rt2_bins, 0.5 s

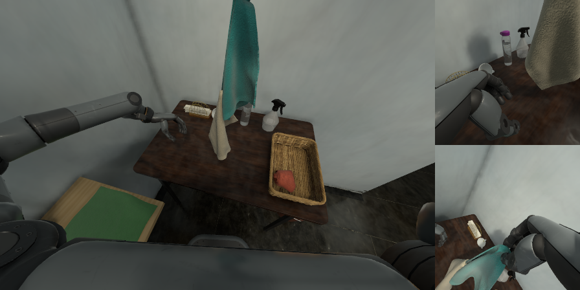R 524 -31 1318, 0 -1 -100, 98 21 0, 0, tips 17 42 122, 24 57 124, 6 58 124, -13 53 121. L 552 203 859, -31 -40 -86, -79 62 0, 41, tips 17 -18 123, 26 -76 124, 6 -76 124, -15 -76 121. Base. Head 3 53. Camera 125 4 1357, 60 3 -80, 5 -100 0

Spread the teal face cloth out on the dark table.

0 128 128 128 128 128 128 255 128 128 128 128 128 128 128 128 128 128 128 128 128 128 128 128 128 128 145 128 128 128 128 128 128 128 128 128 128 128 128 128 128 128 128 128
